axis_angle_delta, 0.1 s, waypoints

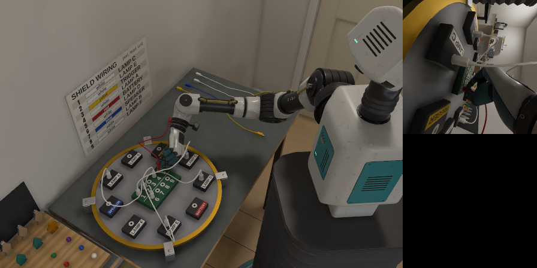R 485 -299 83, 74 34 -58, -43 90 -1, 0, tips 13 35 124, 16 56 126, 7 45 62, -10 43 56, -22 42 51. Base. Camera 394 565 1142, -4 -69 -72, -100 6 0

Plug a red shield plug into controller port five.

position: 0.1 -0.1 -0.7; rotation: -0.57 0.56 -0.60 0.2; gripper: 0.0; thumb: 0.8 2.5 -1.0; index: 0.5 -2.5 -1.2; middle: 0.0 0.0 0.1; ring: 0.0 0.0 0.0; little: 0.1 -0.1 0.1
base: 0.0 0.0 0.0
